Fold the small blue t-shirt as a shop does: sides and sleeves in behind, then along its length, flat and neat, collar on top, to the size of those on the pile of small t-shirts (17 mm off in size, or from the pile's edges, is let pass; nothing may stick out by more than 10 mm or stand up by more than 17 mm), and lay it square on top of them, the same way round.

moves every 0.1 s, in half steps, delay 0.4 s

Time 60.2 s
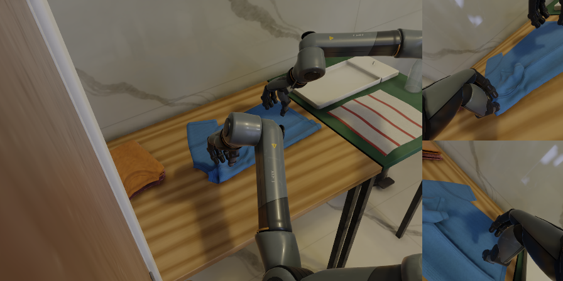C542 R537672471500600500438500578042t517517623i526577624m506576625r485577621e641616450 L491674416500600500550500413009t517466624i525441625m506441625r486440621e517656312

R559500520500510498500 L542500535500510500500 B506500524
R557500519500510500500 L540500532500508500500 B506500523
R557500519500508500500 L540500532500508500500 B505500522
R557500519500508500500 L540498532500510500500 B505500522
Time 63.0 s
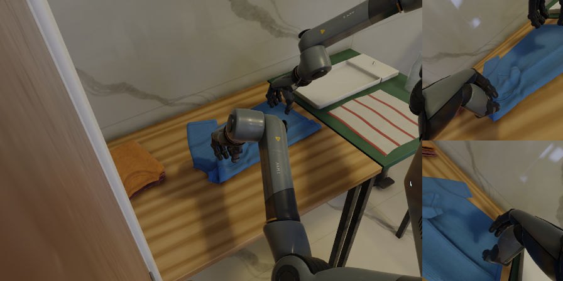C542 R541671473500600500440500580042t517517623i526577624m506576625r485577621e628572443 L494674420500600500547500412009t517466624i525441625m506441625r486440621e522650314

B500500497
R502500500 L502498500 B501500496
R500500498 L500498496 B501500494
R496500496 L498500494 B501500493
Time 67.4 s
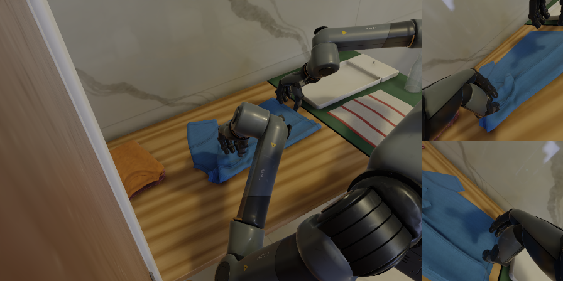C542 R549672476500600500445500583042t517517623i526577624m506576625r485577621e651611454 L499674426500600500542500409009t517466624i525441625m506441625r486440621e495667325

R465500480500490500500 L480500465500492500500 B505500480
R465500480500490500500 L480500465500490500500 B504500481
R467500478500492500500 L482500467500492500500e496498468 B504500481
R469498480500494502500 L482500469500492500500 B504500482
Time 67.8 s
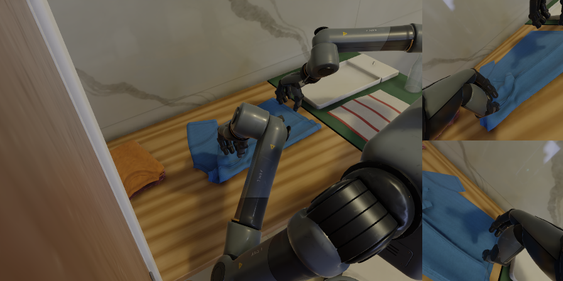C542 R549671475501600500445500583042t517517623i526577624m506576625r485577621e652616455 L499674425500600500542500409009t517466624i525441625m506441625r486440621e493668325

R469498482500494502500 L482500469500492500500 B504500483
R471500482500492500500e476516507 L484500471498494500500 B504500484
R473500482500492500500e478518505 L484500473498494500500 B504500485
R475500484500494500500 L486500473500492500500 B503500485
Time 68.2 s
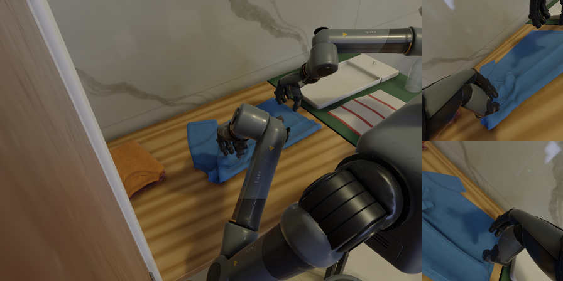C542 R548671475500600500444500583042t517517623i526577624m506576625r485577621e651619455 L499674425500600501543500410009t517466624i525441625m506441625r486440621e491669325

R475500486500494500500 L485500475500492500500 B503500486
R477498485502494500500 L487500475500494500500 B503500487
R477500487502494500500 L487500477500496500500 B503500489
R477500487500494500500 L487500479500496500500 B502500490
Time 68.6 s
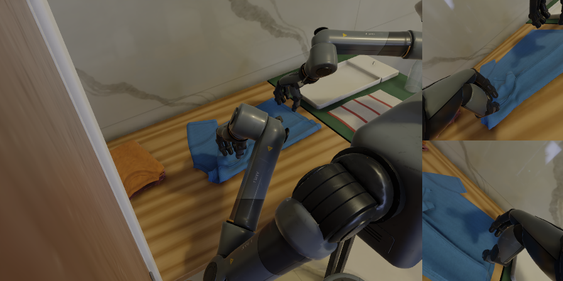C542 R547671475500600500443500582042t517517623i526577624m506576625r485577621e651622455 L498674424500600500543500410009t517466624i525441625m506441625r486440621e489669326

R481500489 L489500481500496500500 B502500491
R485500489500496500500 L491500483500496500500 B502500491
R485500491 L491500485498496500500 B502500492
R486500493500496500500 L491500487498496500500 B501500494
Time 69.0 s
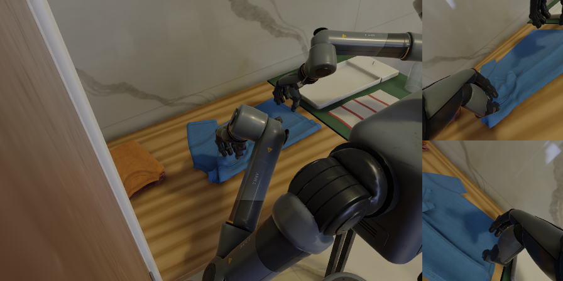C542 R546672475500600500443500582042t517517623i526577624m506576625r485577621e650624455 L498674424500600500544500410009t517466624i525441625m506441625r486440621e488669325

R488500493 L493500490500496500500 B501500496
R488498493500498500500 L495500490 B501500497
R490498495500498500500 L494500492500498500500 B501500497
R494500498 L496500496
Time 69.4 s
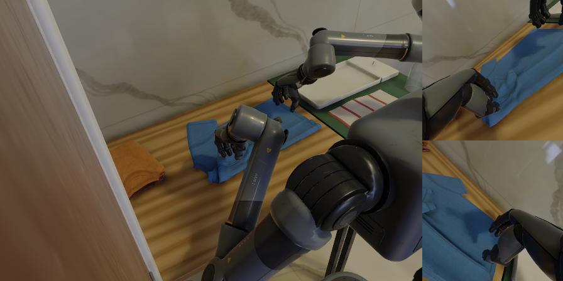C542 R546671475500600500443500582042t517517623i526577624m506576625r485577621e649625455 L497674423500600500544500410009t517466624i525441625m506441625r486440621e488669325

R496500498 L498500496
R496500498500498500500 L498500496
R496500498 L496500496500498500500
L498500498
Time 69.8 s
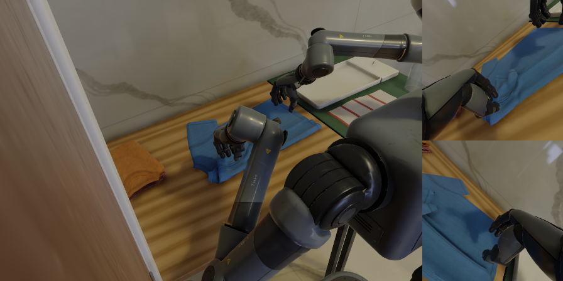C542 R545671474501600500442500581042t517517623i526577624m506576625r485577621e648625455 L497674423500600500545500411009t517466624i525441625m506441625r486440621e488669324

hold
hold
R480502497500498500500 L500502500t500498500i500502500m500502500r500502500
R458506495500494500500 L498504500t500496499i500502499m500501499r500503500
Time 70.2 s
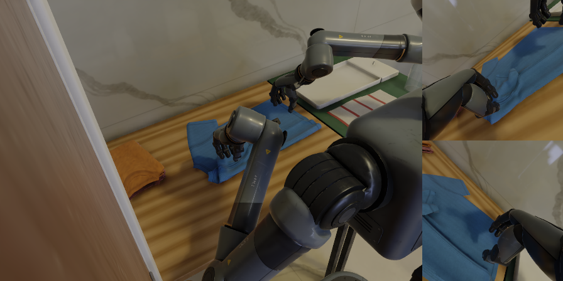C542 R544671474501600500441500581042t517517623i526577624m506576625r485577621e648625455 L496674422500600500546500411009t517466624i525441625m506441625r486440621e488669323

R444508497500492500500 L498506498t501489497i499506498m500503499
R436508494500490500500 L498506498t500497499i500502499m500501499
R430508494502490502500 L498508500t501493498i500504499m500502500
R424510493502490502500 L498508500t501489496i499506498m500504499
R420510493502488502500 L500508500t501487495i499507498
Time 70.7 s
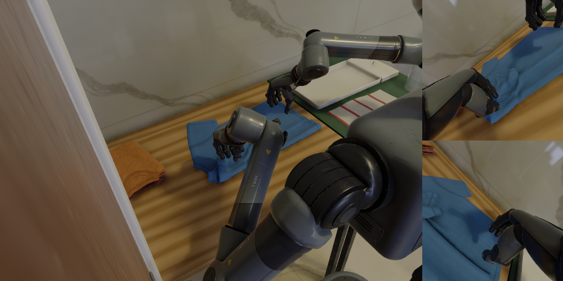C542 R539672474501600500440500580042t517517623i526577624m506576625r485577621e643626456 L496674422500600500546500411006t517464624i524442625m506442625r486442621e488669323

R414512493502488502500 L498510500t499506502i500498501m500499501
R412512493500488502500e423512489 L498510498
R412510493500488502500e421508485 L498508498
R412510493502488502500e421504481 L498508498
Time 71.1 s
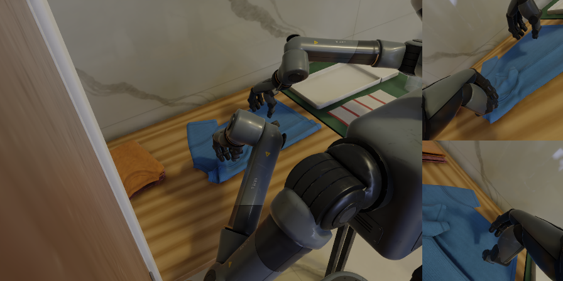C542 R524674473500600500434500575042t517517623i526577624m506576625r485577621e629628458 L496676422500600500546500411000t517457622i524446623m506445624r487443621e489669321

R414512493502488502500 L498508498m500499500
R416512491502488502500 L498508500
R420510491502488502500 L498508500
R426508494502490502500 L498508498
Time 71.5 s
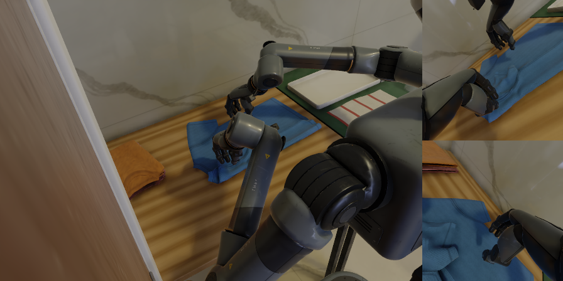C542 R504677471500600500427500568042t517517623i526577624m506576625r485577621e612630456 L495678421500600500546500411001t516462623i524444624m506444625r487443621e489669320

R434508494502490502500 L498506498
R442506497502492502500e444480467 L500504498
R454506497500494504500e454482471 L500504500
R474508498 L500510500
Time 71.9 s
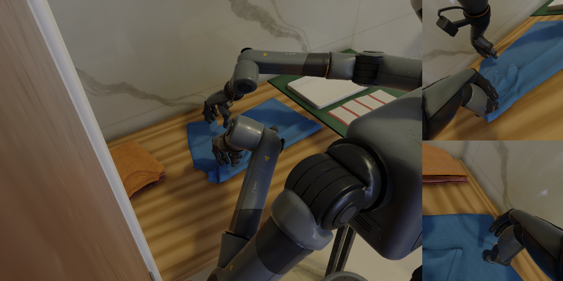C542 R486680469500600501421499561042t517517623i526577624m506576625r485577621e594629450 L495680421500600500546500411002t516463623i524444624m506443625r487443621e489669319

R494514502 L500514500
R502518504 L502518502
R502522502 L502520500
R500524498 L500522498
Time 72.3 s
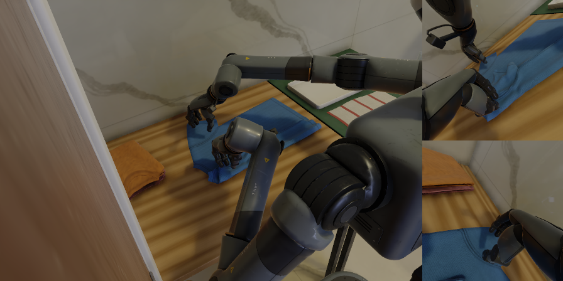C542 R473681468499600501417499556042t517517623i526577624m506576625r485577621e581625442 L494681421500600500546500411002t516463623i524444624m506443625r487443621e490669318

R498522498 L500522498
R498518500 L500518500
R500516502 L500516502
hold
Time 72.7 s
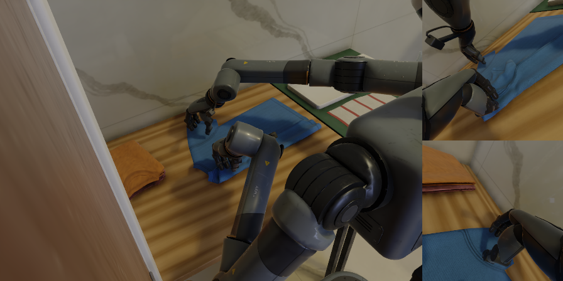C542 R472685469498600501417498556042t517517623i526577624m506576625r485577621e580626441 L495685421500600500546500411003t516463623i524444624m506443625r487443621e491669316

hold
Lt501500500
R500502500
Rt499500501
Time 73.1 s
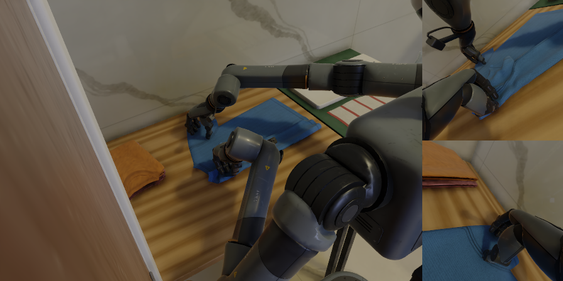C542 R472690468498600501417498556042t517517623i526577624m506576625r485577621e579628439 L494689421500600500546500411003t516463623i524444624m506443624r487443621e492669314

Li500499501
hold
Rt500499500 L500502500
L500504500
hold
R500502506 L500504500i500498500
R501502510502502500500
R501502512502504500500
R499502514500504500500
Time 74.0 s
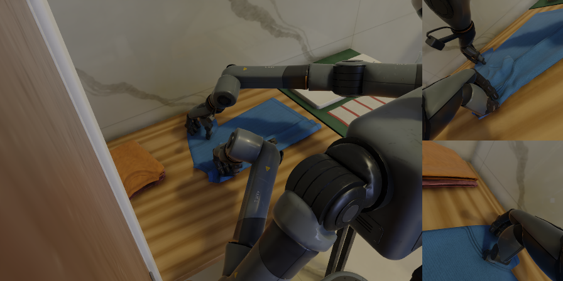C542 R472690468498600501417498556042t517518624i526577624m506576625r485577621e579628439 L494690421500600500546500411002t517463623i524444625m506443624r487443621e492669314

R499502514 Lm500500501
R499502514500504500500
R499502514
R497502514500504500500
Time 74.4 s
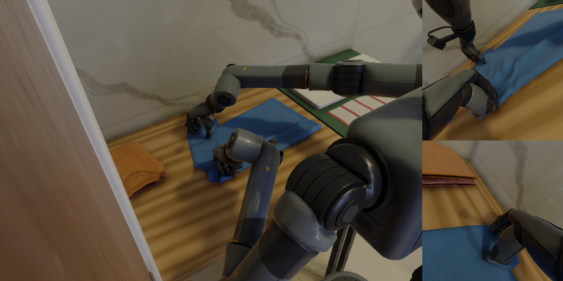C542 R472690470498600501418498557043t517517624i526577624m506576625r485577621e579627439 L494690421500600500546500411003t517463623i524444624m506443624r487443621e492669314

R497502514500504500500t499500499
R497502512
R497502512502502500500
R497502512502504500500
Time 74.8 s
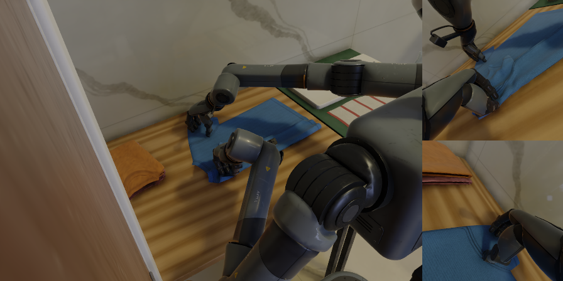C542 R472690473498600501419498559043t517517624i526577624m506576625r485577621e577627438 L494690421500600500546500411003t517463623i524444624m506444625r487443621e492669314

R499502510t500501500
R500502508 Lm500499500
Rt500501501 Li500498501
hold
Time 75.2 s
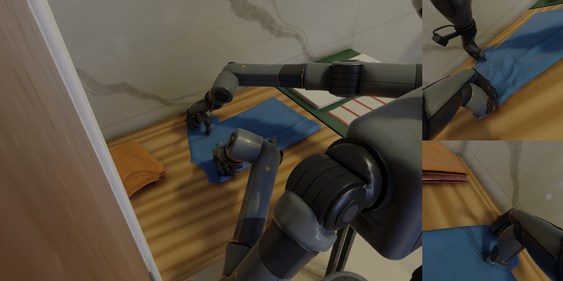C542 R472690475499600501421498561043t516516623i526577624m506576625r485577621e575625436 L494690421500600500546500411003t517463623i524444624m506444625r487443621e492669314

hold
R500502500t500501500
R500498500t500502500r500497500 L500500500t500504500i501494500m500495500r500496500
R500488500t501509499i500496500m500497500r501494500 L500490500t500510500i501487500m500488500r499492500
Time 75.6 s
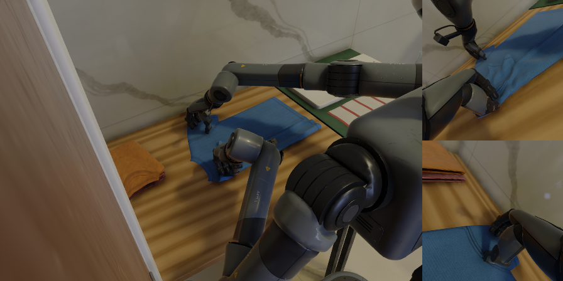C542 R471690477499600501422498562043t516517623i526577624m506576625r485577621e574625435 L494690421500600500546500411003t517463623i524443625m506444625r487443621e492669314

R500476502t501517497i499491499m500495499 L500478500t500515500i502480499m500483499r499491499
R502470502t500499500i500499500m500499500r500499500 L500472500t500518500i502480499m500481499r499488500
R506470502500502500500t500494501r500503500 L500470500i501490500m500489500r499490500
R518470505498504500500 L498466506r499489500
R524472507498504500500i500501500 L498470508i500502501m500500501
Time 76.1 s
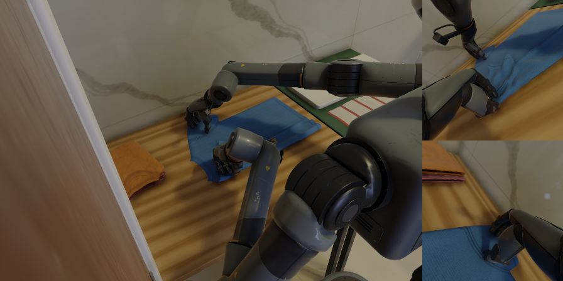C542 R471689477499600502421498562040t517519624i526576624m506576625r485574621e575624436 L495689421500600500546500411011t517466623i525438625m506439624r486440621e492669314

R516486507 L500484506
Li500501500
L498500498
hold
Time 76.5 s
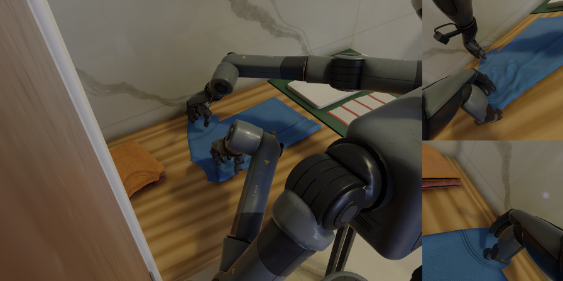C542 R473682477499600501422498563038t517520624i526574624m506575625r485574621e578623440 L494682421500600500546500411045t517483623i526421624m506422624r485427621e490669318

hold
hold
R519490509500502500500 L498490506
R537482516500506500500 L493480514
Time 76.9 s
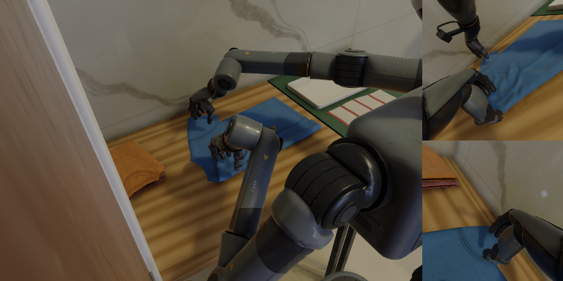C542 R475680478499600501423499564038t517519624i526574624m506575625r485575621e580622442 L494680422500600500546500411045t517484623i526423625m506422625r485422621e490669319

R547480521498506498500 L493476522
R551484523498506498500 L492480526
R553488523498506498500 L488484529
R555492525498506498500 L486488533
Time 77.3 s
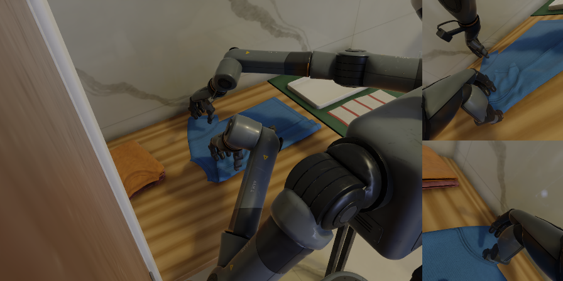C542 R476679479499600501423498564039t517519624i526574624m506575625r485575621e582622443 L494679422500600500546500411045t517484623i526423625m506422625r485422621e489669320

R560496530498508500500 L484490539500504502500
R566498532500510500500 L481494545500508502500
R572500536500510500500e565510520 L479496555500510500500
R576500539498512500500 L474496563502510500500
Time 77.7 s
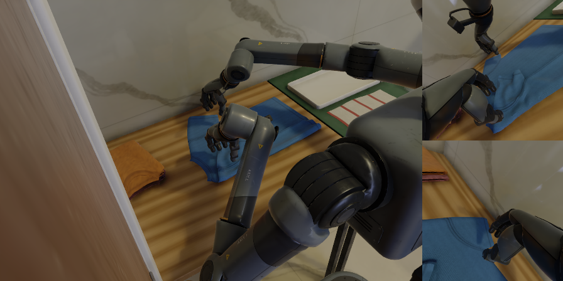C542 R488676484500600501427499568039t517519624i526574624m506575625r485575621e593622451 L491675428501600500546500411045t517484623i526423625m506422625r485422621e487668328

R576500539498512498500 L474496567502510500500
R576500537500512498500 L474496569500510500500
R570500534500512500500 L474498569500510500500
R560500532498510500500 L474500569502510502500
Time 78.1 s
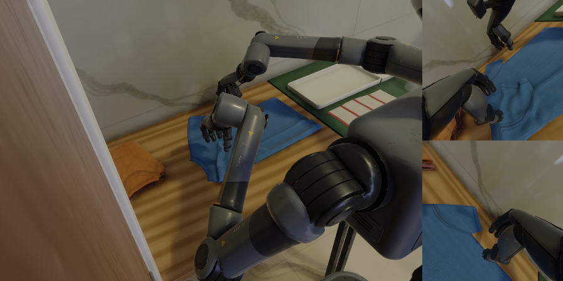C542 R502675491499600501432499573039t517519624i526574624m506575625r485575621e607623456 L487673438500600499542499409045t517484623i526423625m506422625r485422621e484666337

R550502527500508500500 L476502567502510502500
R545504525500506500500 L476504567502510500500
R543506523500506498500 L474506569502510500500
R541508522500506498500 L476510573502510500500
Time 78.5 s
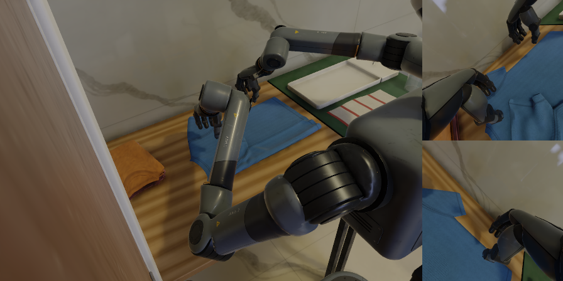C542 R519675499499600500439499579039t517519624i526574624m506575625r485575621e621623459 L481673453501600499534499406045t517484623i526423625m506422625r485422621e482662350

R539512520500504500500 L478514573504510502500
R537514520500504500500 L476516569504510502500
R531514518500506500500 L480516563502510500500
R525514514500506500500 L483518555502510500500
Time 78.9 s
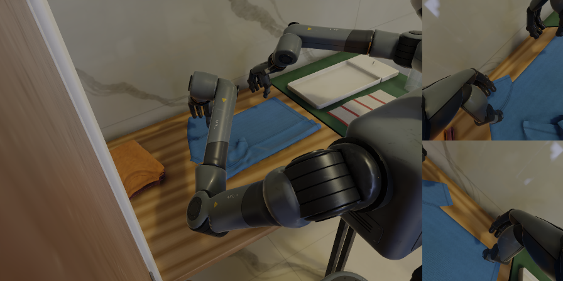C542 R529676505500600500443499582039t517519624i526574624m506575625r485575621e629622459 L475674468500600499527499404045t517484623i526423625m506422625r485422621e481657361

R519514511502506500500 L485518541502510502500
R513514509 L490518527502510502500
R506514502500502500500 L497518514
R504514500 L498520506502502500500
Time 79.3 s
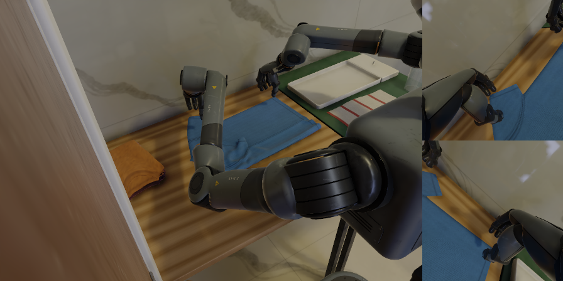C542 R537679509500600501447499585039t517519624i526574624m506575625r485575621e634622459 L470677484500600500520500402045t517484623i526423625m506422625r485422621e483650374

R502514500 L498522504
R502514500 L500520502
R500508500 L502512500
hold
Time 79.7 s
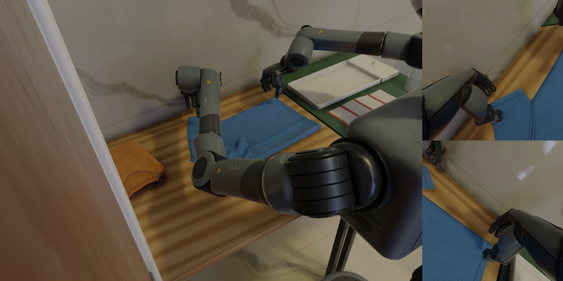C542 R541682511500600501449499586039t517519624i526574624m506575625r485575621e636623458 L468681490500600501513501401045t517484623i526423625m506422625r485422621e485647379

hold
hold
R500502500t500502500i500498500m500498500r500498500 L498504500
R500506500t500505499i500499500m500499500 L498506500
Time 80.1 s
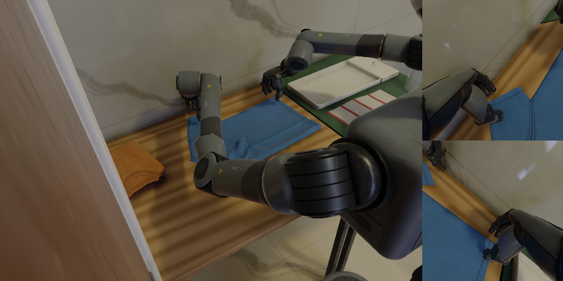C542 R541685511500600501449499586039t517519624i526574624m506575625r485575621e636624458 L468685491500600501513501401045t517484623i526423625m506422625r485422621e486648380

R502510500t500501500i500499500m500498500 L500508500
R502512502 L502510500
R500512502 L502512500
R500512500 L500512500
R502510500 L500512500
